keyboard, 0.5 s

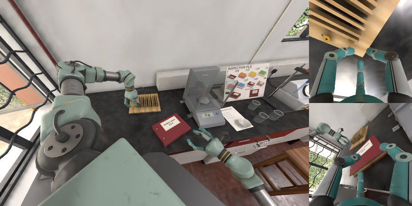R 237 549 299, -57 15 81, 24 97 -1, 69, tips 0 -8 147, 53 28 147, -51 30 147. L -168 583 560, -1 100 -2, 89 0 -46, 34, tips 0 25 147, 22 -13 146, -22 -13 147. Base. Head 43 45. Camera 1528, 0 71 70, 100 0 0

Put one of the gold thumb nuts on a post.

L> d4 f5 w5 q2 z31 thumb 0 14 0 index 11 -7 0 middle -11 -6 0
